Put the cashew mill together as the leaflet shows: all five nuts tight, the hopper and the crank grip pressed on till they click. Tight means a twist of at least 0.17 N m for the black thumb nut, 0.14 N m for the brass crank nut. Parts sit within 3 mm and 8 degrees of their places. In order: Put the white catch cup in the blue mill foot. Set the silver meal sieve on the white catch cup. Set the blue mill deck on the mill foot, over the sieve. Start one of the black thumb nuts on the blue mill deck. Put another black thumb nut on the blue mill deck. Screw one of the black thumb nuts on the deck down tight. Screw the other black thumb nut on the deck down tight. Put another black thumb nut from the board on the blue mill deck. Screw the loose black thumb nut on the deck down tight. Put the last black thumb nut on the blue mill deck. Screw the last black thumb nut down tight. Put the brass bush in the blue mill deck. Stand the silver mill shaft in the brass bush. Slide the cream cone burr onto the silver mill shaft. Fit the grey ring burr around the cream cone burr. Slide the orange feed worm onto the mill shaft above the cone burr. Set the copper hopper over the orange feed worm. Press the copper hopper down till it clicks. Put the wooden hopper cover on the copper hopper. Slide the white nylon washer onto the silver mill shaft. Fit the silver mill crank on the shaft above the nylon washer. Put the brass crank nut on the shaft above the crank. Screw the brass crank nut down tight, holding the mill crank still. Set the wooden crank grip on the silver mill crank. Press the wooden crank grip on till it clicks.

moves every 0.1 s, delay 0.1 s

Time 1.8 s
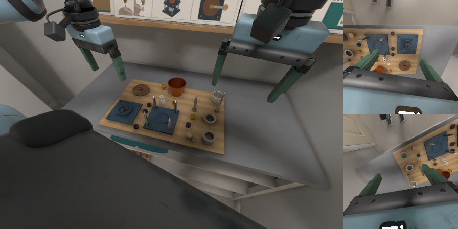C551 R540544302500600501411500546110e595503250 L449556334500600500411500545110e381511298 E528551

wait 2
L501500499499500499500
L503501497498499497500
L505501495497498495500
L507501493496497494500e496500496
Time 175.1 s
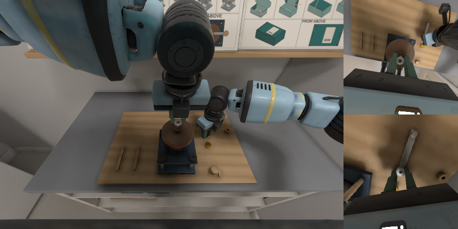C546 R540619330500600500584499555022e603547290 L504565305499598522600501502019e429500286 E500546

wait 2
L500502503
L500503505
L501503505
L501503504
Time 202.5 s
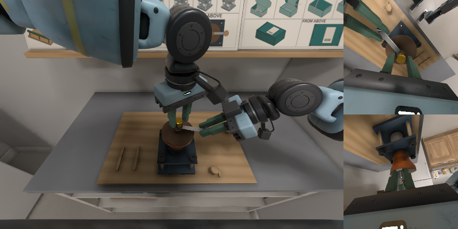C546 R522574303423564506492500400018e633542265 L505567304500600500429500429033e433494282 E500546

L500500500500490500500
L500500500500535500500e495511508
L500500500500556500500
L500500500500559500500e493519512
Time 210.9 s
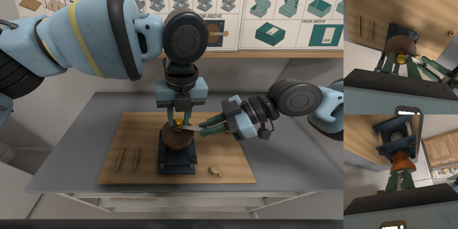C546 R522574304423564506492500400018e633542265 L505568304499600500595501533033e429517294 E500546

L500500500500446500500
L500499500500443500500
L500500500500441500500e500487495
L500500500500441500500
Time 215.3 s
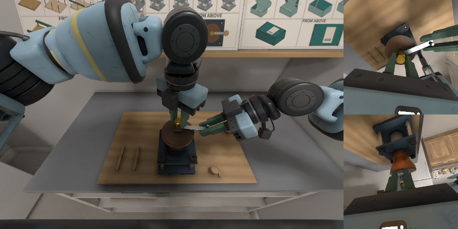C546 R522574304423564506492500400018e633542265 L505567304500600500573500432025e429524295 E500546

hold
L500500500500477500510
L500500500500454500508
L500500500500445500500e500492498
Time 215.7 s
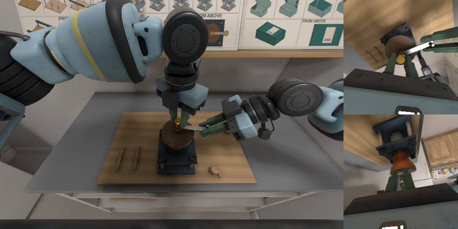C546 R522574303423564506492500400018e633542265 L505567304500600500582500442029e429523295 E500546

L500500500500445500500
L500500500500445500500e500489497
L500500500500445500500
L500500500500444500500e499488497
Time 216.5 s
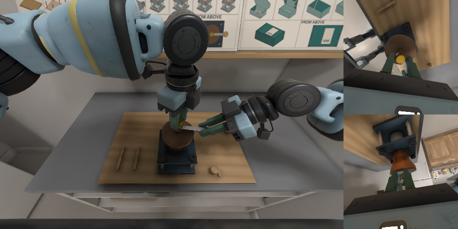C546 R522574304423564506492500400018e633542265 L505568304499600500541500591033e429513292 E500546

L500499500500445500500
L500500500500445499500e501486494
L500500500500444499500
L500499500500444500500e502485493
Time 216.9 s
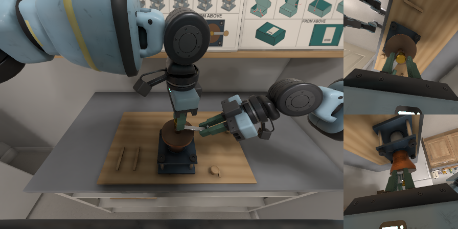C546 R522574303423564506492500400018e633542265 L505568304500600500470500595033e429509290 E500546

L500500500499445500500
L500500500500445500500e503486493
L500500500500448500500e504485492
L500499500500468500500
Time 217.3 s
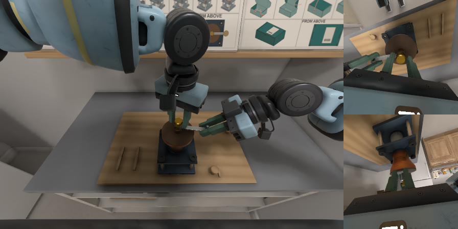C546 R522574304423564506492500400018e633542265 L505568304499600500409499541033e430503288 E500546

hold
L500500500500499500500
hold
L500500500500504500467
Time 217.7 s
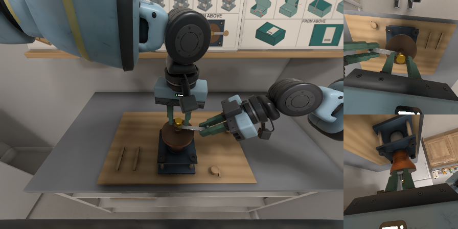C546 R522574304423564506492500400018e633542265 L505568304499600500401499514033e431500286 E500546

L500500500500523500500
L500500500500544500500e496511506
L500500500500553500500
L500501500500555500500e498514507
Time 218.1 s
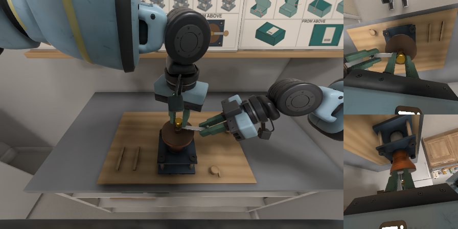C546 R522574304423564506492500400018e633542265 L505568304499600500416499555024e430505289 E500546

L500502500500555500500
L500504500500555500500e497516507
L500506501500556500500e499514506
L500508501500555500500e499515506
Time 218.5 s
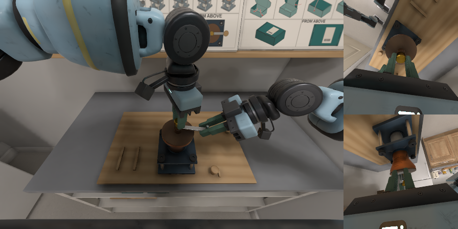C546 R522574304423564506492500400018e633542265 L505568304499600499484500599024e429511291 E500546

L500508500500556500500e498516506
L500500500500482500500e500495498
hold
hold
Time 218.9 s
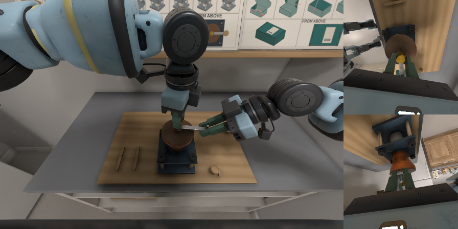C546 R522574304423564506492500400018e633542265 L505568304500600500513500599024e429511291 E500546

hold
hold
L500505500
L500509500500504500500
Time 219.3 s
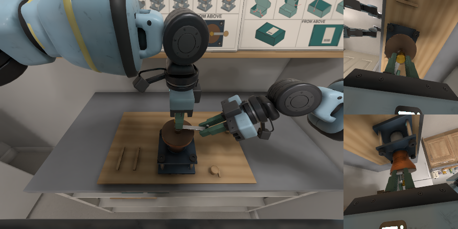C546 R522574304423564506492500400018e633542265 L505568304500600500498500600024e429511292 E500546

L500511500499525501500
L500513500499547501500e500516506
L500513500499558500500e498517506
L499513500500561500500e499518507
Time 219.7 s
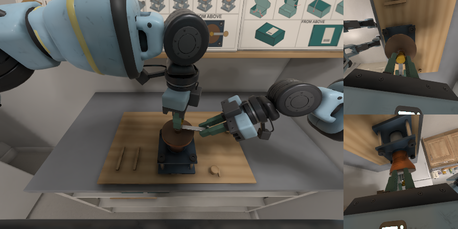C546 R522574303423564506492500400018e633542265 L505568305500600500552500585025e429515293 E500546

L499511500500562501500e500516505
L499511500500559501500e500516505
L500511501500547501500e501513504
L500511501500532501500
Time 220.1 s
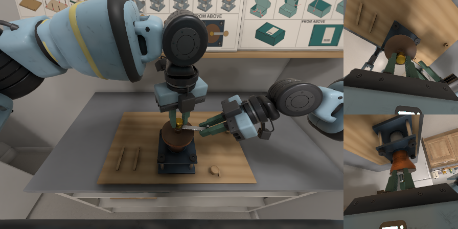C546 R522574304423564506492500400018e633542265 L505568304500600500598500520025e429519295 E500546

L500511500500517501500
L499511500499507500500
hold
hold
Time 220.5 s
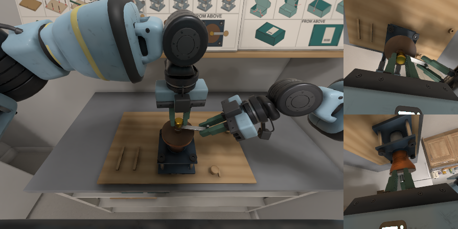C546 R522574304423564506492500400018e633542265 L505568305500600500600500506025e429520295 E500546

hold
L500506500499489501500
R500500501500500500522 L500502500499479501510
L500501500499484501508
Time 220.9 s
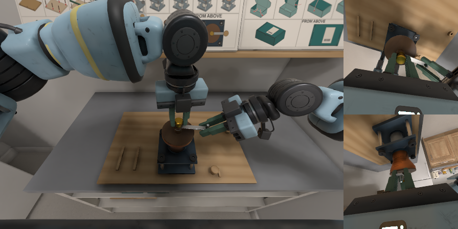C546 R522574304423564506492500400025e633542265 L505568304499600500598501521030e429520294 E500546

L500500500500494500500
hold
R502499499 L500498500
R509493499 L499489500
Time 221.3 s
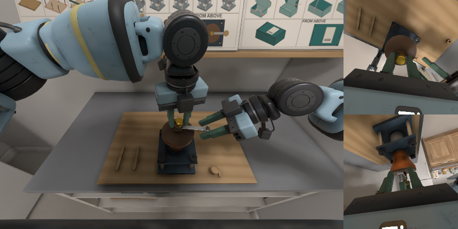C546 R522574303423564506492500400040e633542265 L505568304499600500597501526033e429519294 E500546

R517488499 L497480500
R521488497500500497500 L487476500
R522495494499499492504 L474478500500500500527e477487492
R520509490499498487500 L456484501
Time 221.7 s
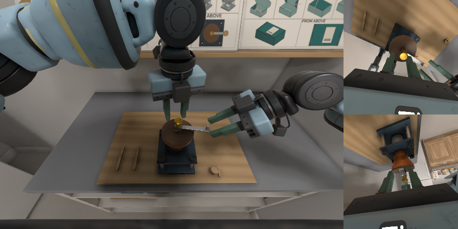C546 R531569302427568506493500400044e636540259 L499559304500600500597500526036e423515292 E500546

R519524486499498483500 L443491500
R515539484498498479500 L437500499
R511547483498498476500 L437506499e443511479
R506549484498498475500 L437512499e445514475
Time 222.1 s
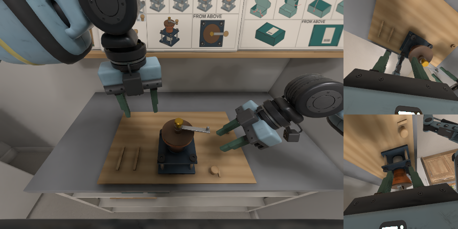C546 R538582297446584503495500400044e636539259 L477557304500600500597500526060e406517288 E500546

R503547486499497474500e474496536 L437514499e448515473
R501542487499497473500 L441516499e454518471
R500534490500497474500 L447516500e461516471
R501526493500498479500 L462517500
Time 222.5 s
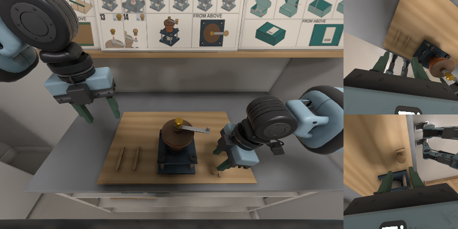C546 R539602290487599500500500400044e622538277 L448564303500600500597500526060e380525271 E500546

R502517496500499486500 L478515500
R502509499500499493500 L491509500
hold
hold
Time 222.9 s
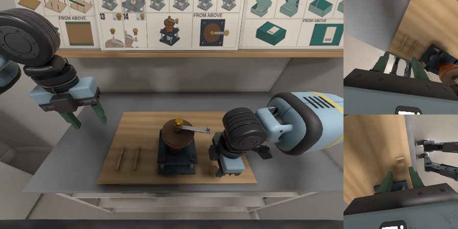C546 R539607289500600501501501400044e615538283 L442568303500600499597500526060e375528267 E500546

L500500500
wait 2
R501511499
R501521499
R501522500
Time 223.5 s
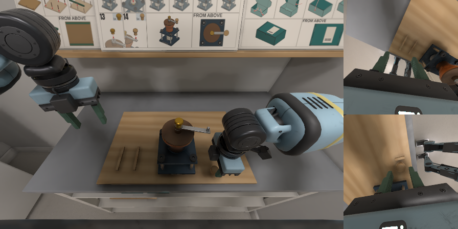C546 R539609289500600500502500400044e615539283 L442568303500600499597500526060e375528267 E500546

R500517501500500500460
R500510501500500500460
R500504500500500500460
hold
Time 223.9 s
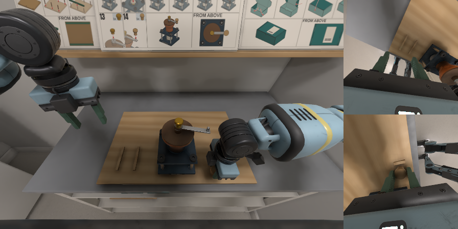C546 R540616289500600500502500400029e614543284 L442568303500600499597500526060e375528267 E500546

hold
hold
R502490499500496500500
R504478498500490500500e506484495
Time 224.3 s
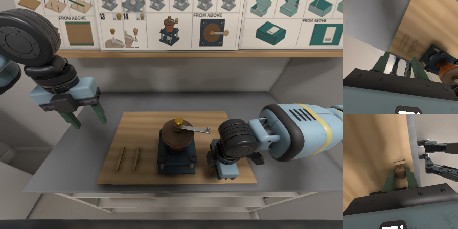C546 R540615289500600500504500400028e615543283 L442568303500600499597500526060e375528267 E500546

R507466497500482500500e510477491
R509458496500476500500e512475488
R508453496500472500500e510476488
R505451496500471500500e507474489
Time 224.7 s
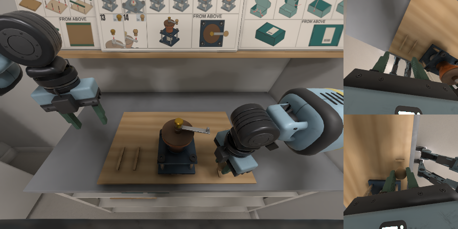C546 R543600288499600501531501405028e618535280 L442569303500600499597500526060e375528267 E500546

R500451499500470500500
R495451502499470500500
R490453505499469499500
R485455508500469500500
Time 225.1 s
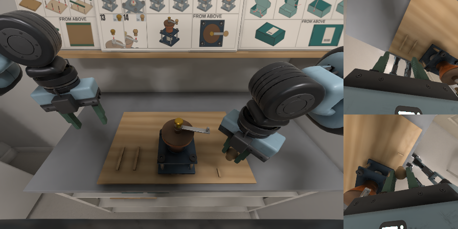C546 R542576288500600500574500433028e618523278 L442569303500600499597501526060e375528268 E500546

R480459513500468500500e480482511
R477465516500468500500e474482513
R474474519500469500500
R475484520500470500500
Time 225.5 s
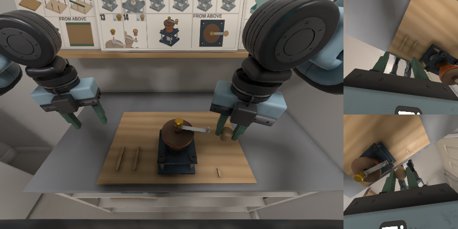C546 R532561294500600500597500474028e607516283 L442568303500600499597501526060e375528267 E500546

R482497516501476500500
R490506510501484501500
R496506504500491501500
R499502501500497500500
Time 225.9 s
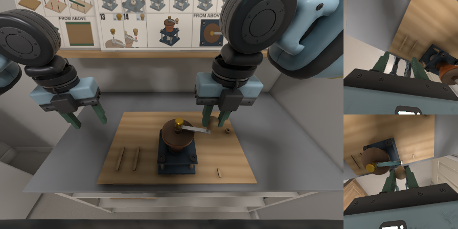C546 R526561299499600500600501501028e602518287 L442568303500600499597500526060e375528267 E500546

hold
hold
R500503504
R501505507
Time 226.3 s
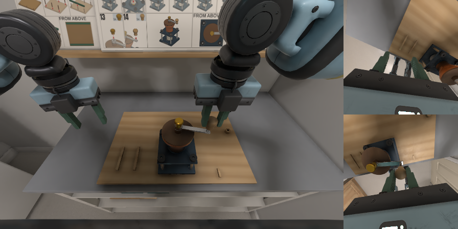C546 R526561300500600500600500501028e601518287 L442568303500600499597500526060e375528267 E500546

R501506506
R501505503
R500504501
R500503500
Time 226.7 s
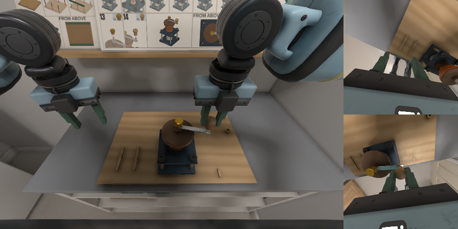C546 R527563301500600500600500501028e602520288 L442568303500600499597500526060e375528267 E500546

R499502500
R499501499
R500501499
R501501499
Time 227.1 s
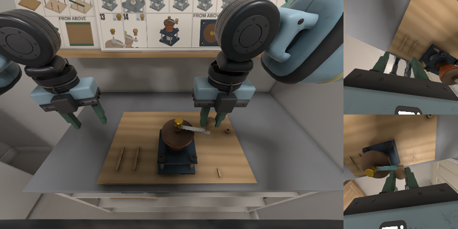C546 R526564301500600500600500501028e601520288 L442568303500600499597500526060e375528267 E500546

R501501500
hold
R500502501
R499502501
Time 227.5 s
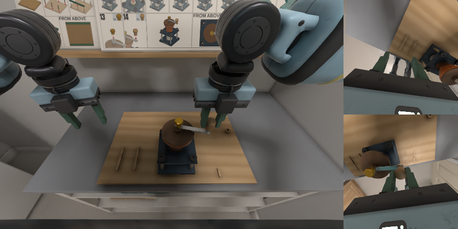C546 R527565301500600500600500501028e602520288 L442568303500600499597500526060e375528267 E500546

R499502500
R499502499
R500504499
R500504500
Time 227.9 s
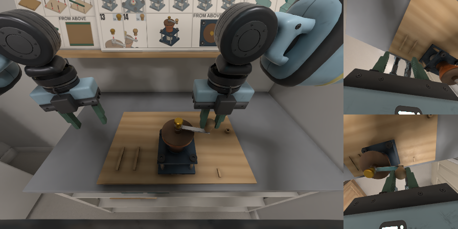C546 R526566301500600500600500501028e602521288 L442568303500600499597500526060e375528267 E500546

R500504500e502499499
R500504500
hold
hold
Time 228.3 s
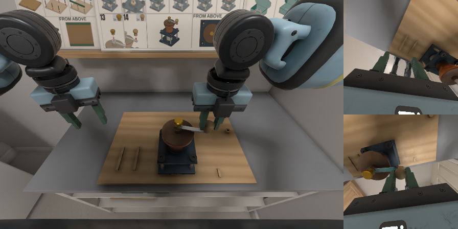C546 R526567301500600500600500501028e602521288 L442568303500600499597500526060e375528267 E500546

hold
hold
R500499500500500500510
hold
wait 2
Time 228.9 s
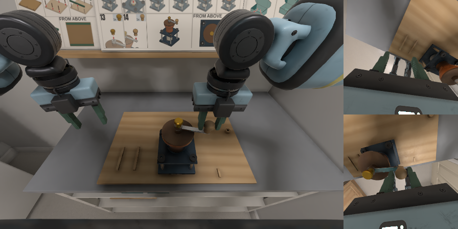C546 R526567301500600500600500501038e602521288 L442568303500600499597500526060e375528267 E500546

R500498500
R500489500
R501480500500501499500
R501479500500509496500
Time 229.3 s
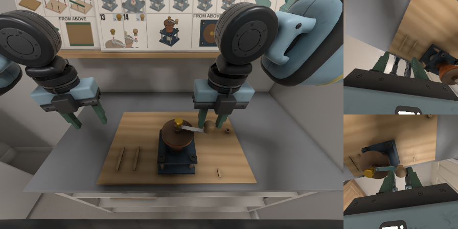C546 R527564301500600500600500501038e602520288 L442568303500600499597500526060e375528267 E500546

R502481500499518492526
R504482500497526488500e482476499
R506482499496531485500e477466495
R507484498493535484500e478465492
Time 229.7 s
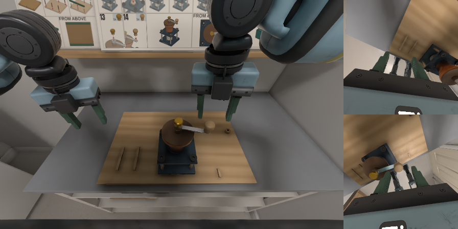C546 R528554301516599494592483465064e594508286 L442568303500600499597501526060e375528267 E500546

R507487497491537484500e478470492
R507493497489537486500e482485498 L500501500
R506497497487537488500e489497502
R505501497485538490500e495505505
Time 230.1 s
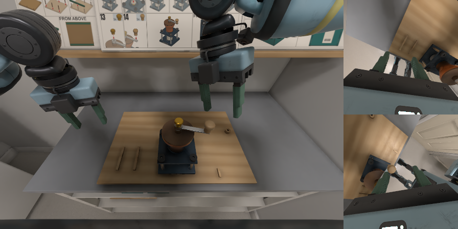C546 R531551300525592470560461430064e588501285 L442568303500600499597500526060e375528268 E500546

R505504497484537491500e501510506
R504507497483537494500e512516505
R503509497482537497500e521522504
R503511498482536500500e527522500
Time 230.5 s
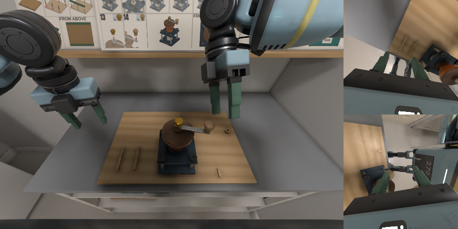C546 R533553298508578438511437423064e589505287 L442568303500600499597500526060e375528267 E500546

R502512499483536502500e534523495
R501513498483536504500e544536492
R501514499484536506500e551548487 Le500498500
R502514500485536509500e553555479
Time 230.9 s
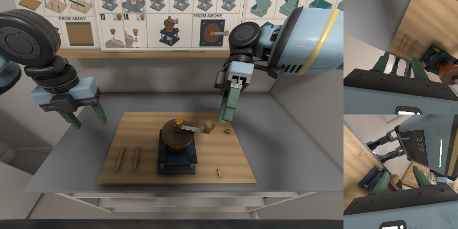C546 R533559297462556427474417450064e609521284 L442568302500600499597500526060e375527267 E500546

R502514501486536511500e553558469
R502511502488537513500e549553459 Le501501501
R503513502489537514500e544550452
R504510502492537516500e540542443
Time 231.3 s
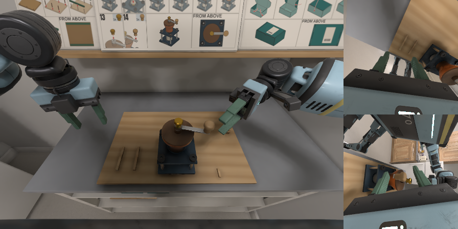C546 R534564298423535447471406480064e625540274 L442568303500600499597500526060e375528267 E500546

R504508502495535516500
R503504502497527513500
R501502501499518509500e512512470
R499501501500514507500
